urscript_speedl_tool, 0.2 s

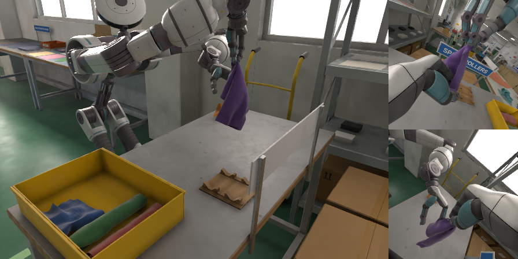R 160 212 1138, 0 100 0, 40 0 92, 0, tips 18 49 153, 26 62 154, 5 62 154. L 115 353 1156, -28 50 -82, -95 -1 32, 24, tips 21 -35 153, 30 -80 154, 6 -80 154. Base. Camera 1465, 0 42 91, 100 -1 0

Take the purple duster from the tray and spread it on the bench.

speedl(in_tool([0.000, 0.000, 0.000, 0.00, 0.00, 0.00]), a=5) # right
rq_move(255) # right
set_thumb([0.000, 0.000, 0.000]) # right
set_index([0.000, 0.000, 0.000]) # right
set_middle([0.000, 0.000, 0.000]) # right
speedl(in_tool([0.019, 0.009, 0.032, 0.00, 0.00, 0.00]), a=5) # left
rq_move(203) # left
set_thumb([0.000, 0.000, 0.000]) # left
set_index([0.000, 0.000, 0.000]) # left
set_middle([0.000, 0.000, 0.000]) # left
set_base([0.000, 0.000, 0.00])
